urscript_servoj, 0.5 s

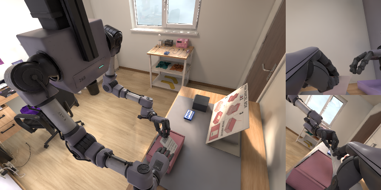R joints 15 2 88 64 -98 -76, 453 -85 180, -6 42 -91, 1 91 42, 96, tips 15 -12 123, 26 105 124, 5 106 125, -16 107 122, -40 102 103. L joints -20 -4 103 109 -30 -79, 428 51 194, 59 -68 -43, -68 -15 -71, 0, tips 15 -38 123, 21 -49 124, 5 -52 125, -12 -43 56, -28 -40 51. Torso joints 711. Base. Camera 585 -371 865, -42 65 -63, 87 48 -8
servoj([0.2583, 0.0264, 1.5316, 1.1256, -1.7126, -1.3332]) # right
rq_move(0) # right
set_thumb([0.015, -0.012, 0.123]) # right
set_index([0.026, 0.105, 0.124]) # right
set_middle([0.005, 0.106, 0.125]) # right
set_ring([-0.016, 0.107, 0.122]) # right
set_little([-0.040, 0.102, 0.103]) # right
servoj([-0.3500, -0.0661, 1.8005, 1.8964, -0.5289, -1.3791]) # left
rq_move(255) # left
set_thumb([0.015, -0.038, 0.123]) # left
set_index([0.021, -0.049, 0.124]) # left
set_middle([0.005, -0.052, 0.125]) # left
set_ring([-0.012, -0.043, 0.056]) # left
set_little([-0.028, -0.040, 0.051]) # left
set_torso([0.711])
set_base([0.000, 0.000, 0.0000])

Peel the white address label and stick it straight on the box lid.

servoj([0.2710, -0.0264, 1.3693, 1.0594, -1.6321, -1.4599]) # right
set_index([0.026, 0.105, 0.125]) # right
set_little([-0.039, 0.102, 0.103]) # right
servoj([-0.3616, -0.0419, 1.6613, 2.0517, -0.5239, -1.5422]) # left
rq_move(254) # left
set_thumb([0.015, -0.045, 0.121]) # left
set_index([0.020, -0.043, 0.122]) # left
set_middle([0.005, -0.051, 0.124]) # left
set_little([-0.027, -0.039, 0.052]) # left
set_base([0.000, 0.000, 0.0001])
